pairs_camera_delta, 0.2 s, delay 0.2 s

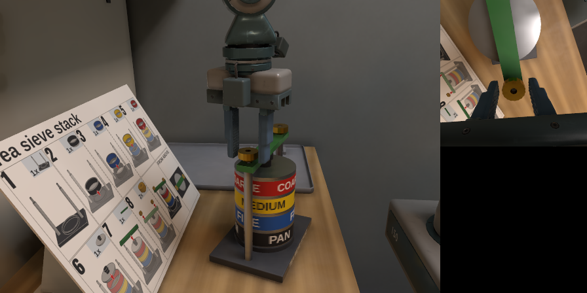R 42 7 535, 3 94 33, 85 15 -50, 40. Base. Camera 397, -3 -94 -34

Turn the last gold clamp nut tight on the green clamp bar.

position x=+0 y=+0 z=+0 rotation rx=-1.5 ry=-47.5 rz=-17.2 | base forward=+0 left=+0 turn_left=+0.0
